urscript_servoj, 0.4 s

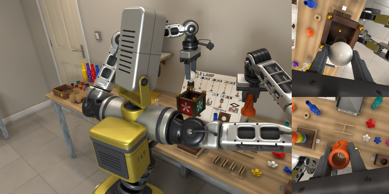R joints 143 82 -106 122 -75 94 -154, 366 -321 344, 40 12 -91, 28 -96 0, 30. L joints 143 -5 -114 64 -31 94 146, 387 -64 410, 0 0 -100, -100 6 0, 43. Torso joints 359. Base. Camera -498 -443 770, 73 53 -43, 55 -83 -10
servoj([2.4901, 1.4284, -1.8467, 2.1280, -1.3037, 1.6448, -2.6919]) # right
rq_move(186) # right
servoj([2.4949, -0.0901, -1.9857, 1.1253, -0.5488, 1.6370, 2.5515]) # left
rq_move(155) # left
set_torso([0.359])
set_base([0.000, 0.000, 0.0000])

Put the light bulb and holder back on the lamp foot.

servoj([2.4912, 1.4282, -1.8457, 2.1270, -1.3026, 1.6462, -2.6920]) # right
rq_move(199) # right
servoj([2.4651, -0.0669, -2.0194, 1.2673, -0.5720, 1.5017, 2.5856]) # left
rq_move(166) # left
